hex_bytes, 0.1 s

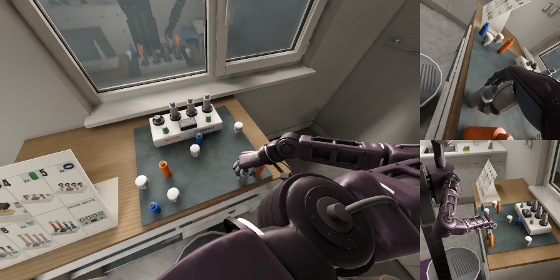R 129 518 244, 0 100 0, -100 -1 9, 31, tips 12 14 105, 20 59 106, 5 57 106, -8 34 55, -18 33 50. Base. Head -37 51. Camera 593, 0 79 61, 100 0 0

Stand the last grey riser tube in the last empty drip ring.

7FD8047DE800800800D1C80C88C7DB7F57CC7E98007CF7EE8018007E78048007EB800800800800800
